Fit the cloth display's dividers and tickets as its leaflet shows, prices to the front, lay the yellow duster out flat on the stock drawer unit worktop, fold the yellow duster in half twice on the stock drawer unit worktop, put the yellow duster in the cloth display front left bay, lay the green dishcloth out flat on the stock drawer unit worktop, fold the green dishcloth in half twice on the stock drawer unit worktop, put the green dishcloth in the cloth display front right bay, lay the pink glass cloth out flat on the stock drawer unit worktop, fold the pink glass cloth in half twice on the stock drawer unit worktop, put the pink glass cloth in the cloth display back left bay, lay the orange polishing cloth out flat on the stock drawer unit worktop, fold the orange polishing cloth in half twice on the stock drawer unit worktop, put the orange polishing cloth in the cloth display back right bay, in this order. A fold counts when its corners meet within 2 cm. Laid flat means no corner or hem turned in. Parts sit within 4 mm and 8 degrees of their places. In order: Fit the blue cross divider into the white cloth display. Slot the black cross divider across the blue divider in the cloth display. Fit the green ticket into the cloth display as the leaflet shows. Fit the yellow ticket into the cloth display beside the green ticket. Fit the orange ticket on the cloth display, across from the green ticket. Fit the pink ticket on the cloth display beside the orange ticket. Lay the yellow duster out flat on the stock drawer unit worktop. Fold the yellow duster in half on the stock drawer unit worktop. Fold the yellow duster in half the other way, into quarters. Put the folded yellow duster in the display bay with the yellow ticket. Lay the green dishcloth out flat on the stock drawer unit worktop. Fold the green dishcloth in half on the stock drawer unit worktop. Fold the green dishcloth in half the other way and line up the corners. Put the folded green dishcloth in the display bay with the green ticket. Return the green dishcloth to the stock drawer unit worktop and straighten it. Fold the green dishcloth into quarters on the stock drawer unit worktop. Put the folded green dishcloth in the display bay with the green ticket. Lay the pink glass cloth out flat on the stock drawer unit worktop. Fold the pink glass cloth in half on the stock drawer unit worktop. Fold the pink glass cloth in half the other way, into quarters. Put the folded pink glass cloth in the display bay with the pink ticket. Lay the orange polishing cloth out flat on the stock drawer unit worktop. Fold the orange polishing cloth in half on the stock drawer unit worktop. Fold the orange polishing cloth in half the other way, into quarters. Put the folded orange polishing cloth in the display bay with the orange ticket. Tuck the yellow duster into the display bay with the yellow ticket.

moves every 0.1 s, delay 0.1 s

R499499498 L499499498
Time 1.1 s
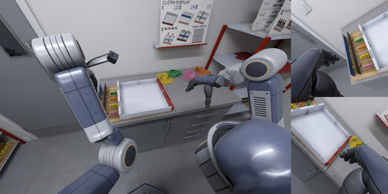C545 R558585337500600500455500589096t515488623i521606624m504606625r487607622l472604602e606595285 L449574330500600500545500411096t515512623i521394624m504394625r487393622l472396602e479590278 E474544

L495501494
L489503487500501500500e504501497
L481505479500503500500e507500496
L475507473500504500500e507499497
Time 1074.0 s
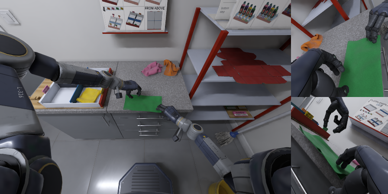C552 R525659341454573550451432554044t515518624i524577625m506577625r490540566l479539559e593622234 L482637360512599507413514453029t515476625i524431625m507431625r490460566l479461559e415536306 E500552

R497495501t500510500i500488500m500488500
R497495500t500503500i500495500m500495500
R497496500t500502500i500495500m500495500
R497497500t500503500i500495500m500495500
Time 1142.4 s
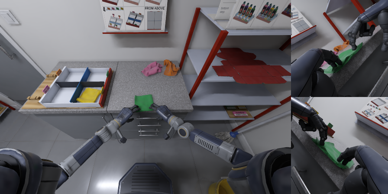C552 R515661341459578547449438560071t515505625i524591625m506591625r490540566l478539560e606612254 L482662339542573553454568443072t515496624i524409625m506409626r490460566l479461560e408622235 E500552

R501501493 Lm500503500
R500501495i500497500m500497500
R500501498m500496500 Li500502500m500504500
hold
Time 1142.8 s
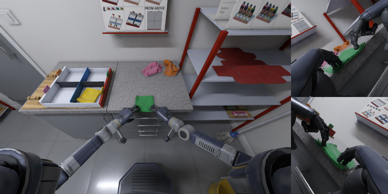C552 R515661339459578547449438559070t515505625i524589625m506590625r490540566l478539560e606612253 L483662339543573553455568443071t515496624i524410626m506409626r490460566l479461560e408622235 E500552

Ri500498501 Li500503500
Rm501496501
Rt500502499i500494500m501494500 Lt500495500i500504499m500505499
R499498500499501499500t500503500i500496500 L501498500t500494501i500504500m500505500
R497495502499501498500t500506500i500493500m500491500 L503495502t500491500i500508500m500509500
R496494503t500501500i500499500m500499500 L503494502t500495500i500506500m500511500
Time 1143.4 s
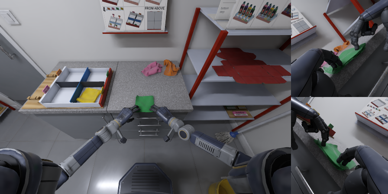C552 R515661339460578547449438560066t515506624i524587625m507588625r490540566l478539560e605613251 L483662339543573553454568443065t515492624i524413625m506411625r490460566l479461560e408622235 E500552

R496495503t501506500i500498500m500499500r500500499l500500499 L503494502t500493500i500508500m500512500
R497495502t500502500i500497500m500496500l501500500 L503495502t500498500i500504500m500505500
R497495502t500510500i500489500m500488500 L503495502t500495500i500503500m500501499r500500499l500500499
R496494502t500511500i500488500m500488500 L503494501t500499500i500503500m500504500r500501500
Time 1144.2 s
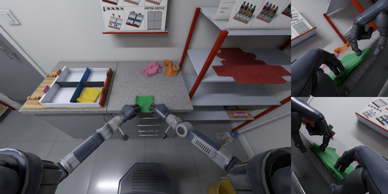C552 R512657341461579547449439560030t515523625i524568626m507568626r490540566l479539560e599619247 L486657341542573553454568442031t515478625i524431625m506432625r490460566l479461559e407621239 E500552

R498497500t500510500i500494500m500494500 L501496500t500489500i500505500m500505500
Rt500505499m500495499 L501498500t500496500i500506500m500505500
Rt500503499i499496499 Lt500495500
Rt501509497i499493498m499493498r500501499l500500498 Lt500495498i499504499m500505498r500500499
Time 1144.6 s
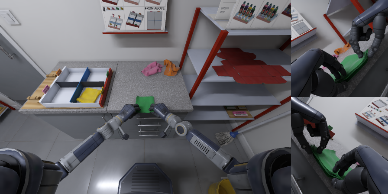C552 R511656342461579547449439560009t515534625i524558626m507559626r490540566l479539560e597620246 L486656342542573553454568442010t515466625i524441626m506441626r490460566l479461559e407621240 E500552

Rt501515495i498491496m499491496r500500497l500500497 Lt501487496i499507498m499508497r500500497l500500498
Rt502516495i498490497m499490496 Lt501482493i498510496m499511495
Rt501515495r500500497l501500497 Lr500500497l501500497
Rr500500497 Li498509497r500500497
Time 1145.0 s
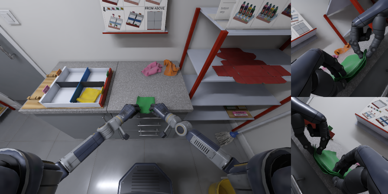C552 R511655342460579547449439560003t515538623i524557626m506556625r490540563l479539557e597620246 L487656342543573553454568443002t515461623i524444625m506444625r490460564l479461557e407621240 E500552

Rr500500497l501501498 Lt502487495r500500497l501500498
Rt502515494i498490496m499491496r500500497l500500498 Lr500500497l500500498
Rl500500498 Lr500500497l500500498
Rr500501497l500500498 Ll500500498
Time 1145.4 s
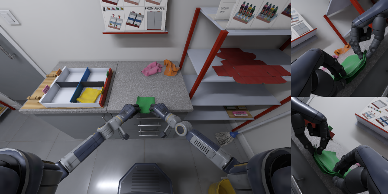C552 R511655342460579547449439560003t515538624i523556626m506556625r490540560l479539554e597620246 L487656342543573553455568443002t515461623i524444625m506444625r490460560l479460554e407621240 E500552

Rl500501498 Lr500499497l500499498
Ll500499498
Rr499501499l500501499
Rl500501499 Lr499499499l500499499
Rr499501499
Rr500502499l500501499 Lr499499499e496497504
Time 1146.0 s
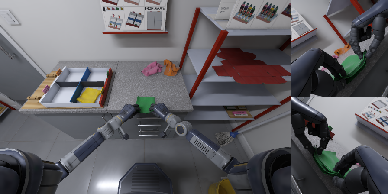C552 R511655342460579547449439560003t515538623i523556626m506556625r490541557l478541551e597620246 L487656342543573553455568443002t515461623i523444625m506444625r490459557l478459551e407621240 E500552

Lr500498499
Le495496505
hold
R501499500 L498500500
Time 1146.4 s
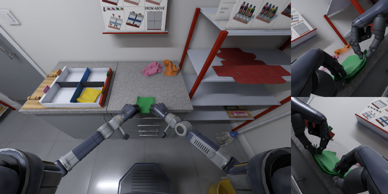C552 R511656342460579547449439560003t515538623i523556626m506556625r490543556l478542550e597620246 L487656342543573553455568443002t515461623i523444625m506444625r490457556l478459551e405620242 E500552

R501494501499500499500 L499495501498500502500
R501488502498500498500m500491496 L500488502497500503500
R500482503497500497500 L500483502497500504500
R500479504497500497500e469517489 L500479503496500504500
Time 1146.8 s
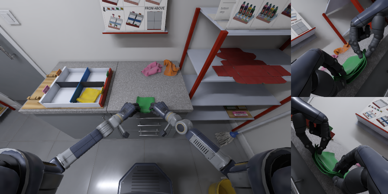C552 R511652342462581545448441561002t515538623i523556626m506555625r490543556l478542550e593622243 L487652342541576551453565441000t515460623i523445625m506445625r490457556l478459551e402618244 E500552

R500478506496501497500e467516496 L501479505495499504500
R500479509496502496500 L501479508494499504500e490487525
R500480510495502496500 L501479510494499505500t501487495e491485528
R500481509495501496500 L501480510495499505500
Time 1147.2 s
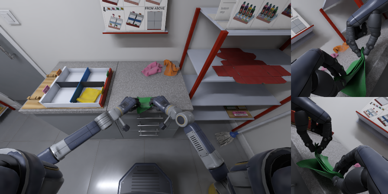C552 R511642346468586540445449566002t516538623i523556625m506555625r490543556l478542550e576631242 L487643346534583543449555434000t515460623i523445625m506446625r490457556l478459551e396611256 E500552

R501482508495501496500 L501480509495499505500
R502481508495502496500 L500480508494499505500
R502479508496502496500t501515495 L501479508494499505500
R501478508496502496500 L501479508494499505500
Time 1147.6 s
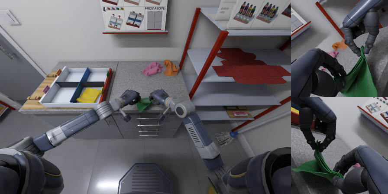C552 R511635350474591533444458571002t516538624i523556625m506555625r490543556l478542550e577629254 L487634350528589536446545429000t516461623i523445625m506446625r490457556l478459551e393601270 E500552

R501477507495502496500 L500478507494498504500
R501477507495502496500 L500478506495498504500
R500478506496502496500 L500478506495498505500
R500479506496502496500 L500479506494498505500e502468527
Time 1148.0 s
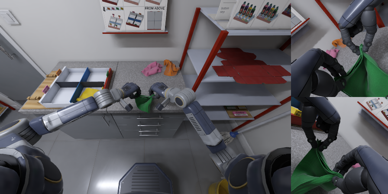C552 R511625353480594527443467575002t516538624i523556625m506555625r490543556l478542550e583623269 L487625352521594529445535424000t516461623i523445625m506446624r490457556l478459551e392590281 E500552

R501478506495502497500 L500479507494498505500e503467525
R501478505495502497500 L500479506495498504500e504471520
R501478503496502497500 L500479502496498503500
R501478500497502497500 L499478499496498503500
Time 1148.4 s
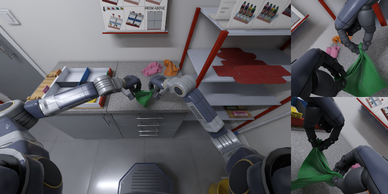C552 R511616355485597521444475579002t516538624i523556625m506555625r490543556l478542550e585615282 L487616354515597521446526420000t516461623i523445625m506446624r490457556l478459551e393577290 E500552

R501478498497502498500 L499478499497498503500
R501478499497502498500 L500478500497498503500
R501478500497502497500 L500478500497498502500
R501481500497502497500 L499481500497498502500
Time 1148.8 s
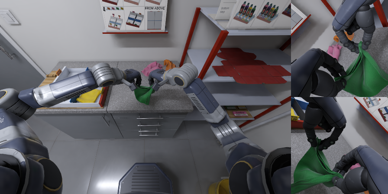C552 R511606355489598517446480582002t516538624i523556625m506555625r490543556l478542550e584607292 L487606354511598517447520418000t516461623i523445625m506446624r490457556l478459551e395569294 E500552

R501485499 L499486500498498502500t501486495e502485505
R501491499498501499500 L499491499
R501496499
R501499499 Lm500507497
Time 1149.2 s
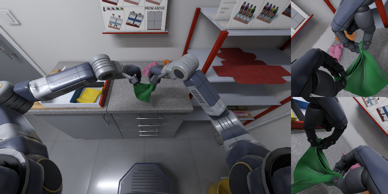C552 R511602355491599514447483583002t516538624i523555625m506555625r490543556l478542550e584603296 L487602354509598515448518416000t516460623i523445625m506446624r490457556l478459551e396565295 E500552

Li499508497
hold
hold
hold
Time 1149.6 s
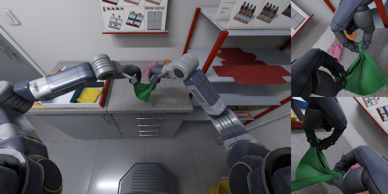C552 R511602355491599514447483583002t516538624i523555625m506555625r490543556l478542550e584603296 L487602354509598515448518416000t517461623i524445625m507446625r490457556l478459551e396565295 E500552

Li498508497
hold
hold
hold
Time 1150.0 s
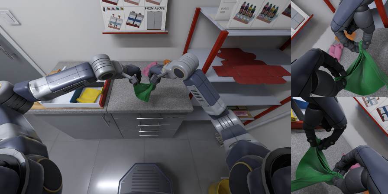C552 R511602355491599514447483583002t516538624i523555625m506555625r490543556l478542550e584603296 L487602354509598515448518416000t517461623i524445625m507446625r490457556l478459551e396565295 E500552

hold
hold
hold
hold
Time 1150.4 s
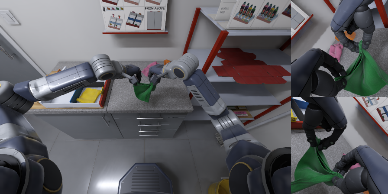C552 R511602355491599514447483583002t516538624i523555625m506555625r490543556l478542550e584603296 L487602354509598515448518416000t517461623i524445625m507446625r490457556l478459551e396565295 E500552

hold
hold
hold
B501504500
B505511500
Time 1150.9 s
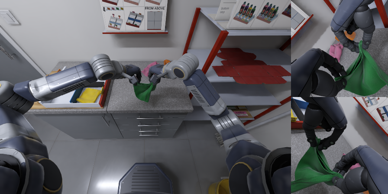C552 R511602355491599514447483583002t516538624i523555625m506555625r490543556l478542550e584603296 L487602354509598515448518416000t517461623i524445625m507446625r490457556l478459551e396565295 E500552

B509520500
L495501502499500500500 B513528500
B516536500
B520543500
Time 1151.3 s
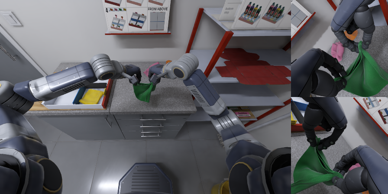C552 R510602355491599514447483583002t516538624i523555625m506555625r490543556l478542550e582603297 L487602355509599514448517416000t517461623i524445625m507446625r490457556l478459551e394565296 E500552

B523549500
B525553500
B526557500
B527560500
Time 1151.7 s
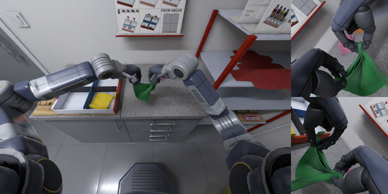C552 R511602355491599514447483583002t516538624i523555625m506555625r490543556l478542550e580603297 L487602354509599514448517416000t517461623i524445625m507446625r490457556l478459551e392565297 E500552

B528562500
B528562500
B528562500
B527560500
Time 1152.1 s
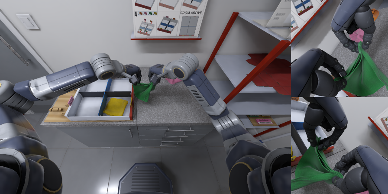C552 R511602355491599514447483583002t516538624i523555625m506555625r490543556l478542550e581603297 L487602354509599514448517416000t517461623i524445625m507446625r490457556l478459551e393565297 E500552

B526556500
B524552500
B521547500
B518540500
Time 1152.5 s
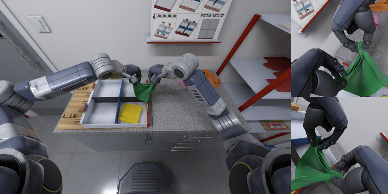C552 R511602354492599514447484583002t516538624i523555625m506555625r490543556l478542550e582603296 L487602354509599514448517416000t517461623i524445625m507446625r490457556l478459551e394565296 E500552

B515533500
B512525500
B508517500
B504509500
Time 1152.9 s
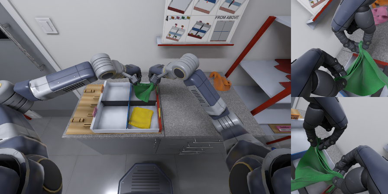C552 R511602354492599514447484583002t516538624i523555625m506555625r490543556l478542550e584603296 L488602354509599514448517416000t517461623i524445625m507446625r490457556l478459551e396565296 E500552

hold
hold
hold
hold
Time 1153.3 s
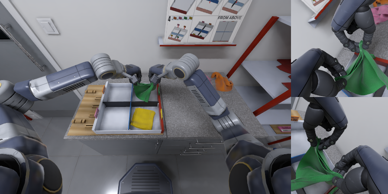C552 R511602354491599514447483583002t516538624i523555625m506555625r490543556l478542550e584603296 L487602354509599514448517416000t517461623i524445625m507446625r490457556l478459551e396565296 E500552

hold
L499500499
R500499499
R501499498
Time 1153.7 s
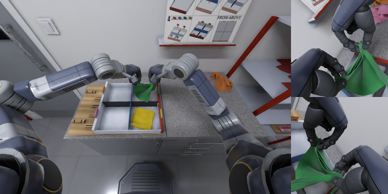C552 R511602355491599514447484583002t516538624i523555625m506555625r490543556l478542550e584603296 L487602354509599514448517416000t517461623i524445625m507447625r490457556l478459551e396565295 E500552

hold
hold
hold
hold
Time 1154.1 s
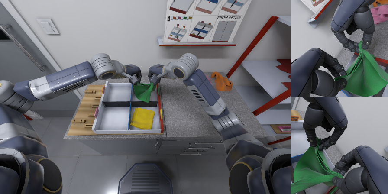C552 R511602355491599514447483583002t516538624i523555625m506555625r490543556l478542550e584603296 L487602354509599514448517416000t517461623i524445625m507447625r490457556l478459551e396565296 E500552

hold
L500499499
hold
hold
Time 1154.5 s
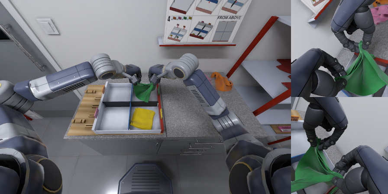C552 R511602354491599514447483583002t516538624i523555625m506555625r490543556l478542550e584603296 L487602354509599514448517416000t517461623i524445625m507447625r490457556l478459551e396565296 E500552

hold
hold
hold
R500501495 L500501495
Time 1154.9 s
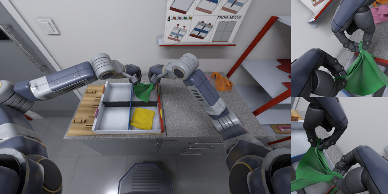C552 R511602354491599514447483583002t516538624i523555625m506555625r490543556l478542550e584603296 L487602354509599514448517416000t517461623i524445625m507447625r490457556l478459551e396565296 E500552

R499503490 L499503490
R498505484 L499505484
R498506481500500501500 L498506481
R498507480 L498507480
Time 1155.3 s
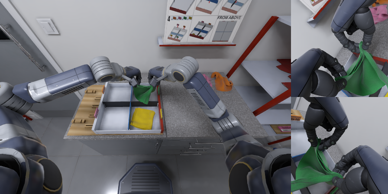C552 R510604351491599514447483583002t515538624i523555625m506555625r490543556l478542550e584605294 L487604351509599514448517416000t517461623i524445625m507447625r490457556l478459551e395566294 E500552

R498508481 L498508480
R499510484 L499510484e495506494
R499513488 L500513489e497506496
R500516493 L500516493500500500500e498509496
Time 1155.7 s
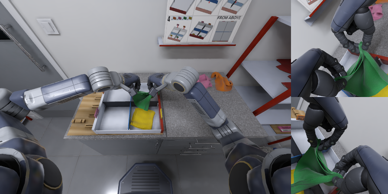C552 R509608343490599514447483583002t515538624i523555625m506555625r490543556l478542550e584612287 L486608343509599514448517416000t517461623i524445625m507447625r490457556l478459551e392570291 E500552

R500519496 L500518497e499512496
R501518501 L500517502e501511498
R501516507 L500516506e502509500
R500514511 L500514510e503507501
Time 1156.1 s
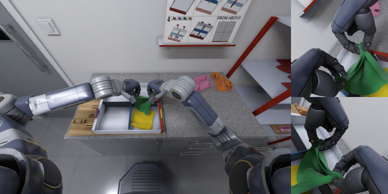C552 R509617343491599514447483583002t515538624i523555625m506555625r490543556l478542550e583616282 L486616343509599514448517416000t517461623i524445625m507447625r490457556l478459551e392575290 E500552

R501512514 L500512514e504506502
R501511515 L500512515e504505503
R501511515 L500512515e504505504
R500510516 L500511516e505504504
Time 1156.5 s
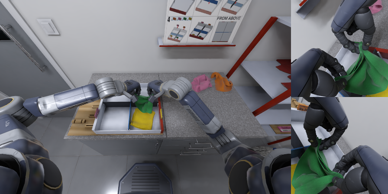C552 R509622349491599514447483583002t515538624i523555625m506555625r490543556l478542550e583617282 L486622349509599514448517416000t517461623i524445625m507447625r490457556l478459551e394577291 E500552

R500510516 L500511516e505504504
R501510515501500500500 L500511516e505504505
R501511515m500491496 L500511515e506504505
R501510516 L500510515e506503505
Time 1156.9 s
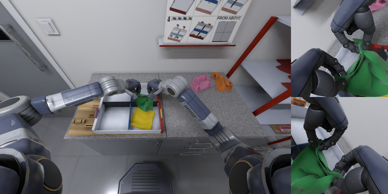C552 R509627356491599514447483583002t515538624i523555625m506555625r490543556l478542550e582616283 L486627356509599514448517416000t517461623i524445625m507447625r490457556l478459551e397579293 E500552

R501510515 L500510515e506503505
R500511515t501516494 L500511515e507503506
R500511515i499491497 L500511516e507503506
R500512515 L500511516e508503505
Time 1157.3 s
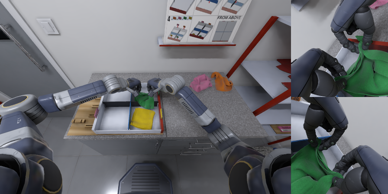C552 R509632364491599514447483583002t516538624i523555625m507555625r490543556l478542550e581615286 L486632363509599514448517416000t517461623i524445625m507447625r490457556l478459551e400580295 E500552

R500511515 L500511514e508503505
R501508511 L500508511e506502505
R501505507t501517494 L500506507e504502504
R500502503 Le502500502
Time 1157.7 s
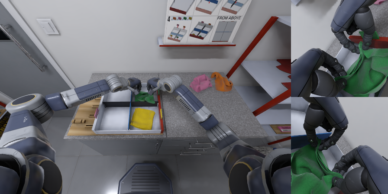C552 R509636370491599514447483583002t516537624i524554625m507555625r490543556l478542550e580614287 L486636369509599514448517416000t517461623i524445625m507447625r490457556l478459551e402581297 E500552

hold
L500499499
hold
hold
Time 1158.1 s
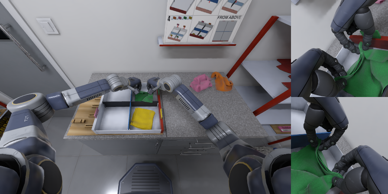C552 R509637370491598515447483583002t516537624i524554625m507555625r490543556l478542550e580614287 L486637370509599514448517416000t517461623i524445625m507447625r490457556l478459551e402581298 E500552

R501501501 L500501501
R501503504 L500503503
R500504507 L500505506
R500506508 L500506508
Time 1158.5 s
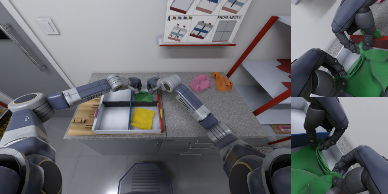C552 R509638372491598515447483583002t516537624i524554625m507555625r490543556l478542550e579613288 L486638372509599514448517416000t517461623i524445625m507447625r490457556l478459551e403581298 E500552

R501507508 L500506509
R501506509 L500506508
R501506509 L501506508
R501506508 L501506509
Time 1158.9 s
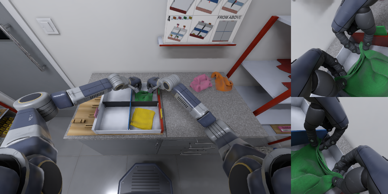C552 R509641376491599514447483583002t516537624i524554625m507555625r490543556l478542550e578612290 L486641376509599514448517416000t517461623i524445625m507447625r490457556l478459551e406582300 E500552

R500507508 L500506509
R500507508 L500507508
R501507507 L500507507e507500504
R501506507 L500507507e507499504
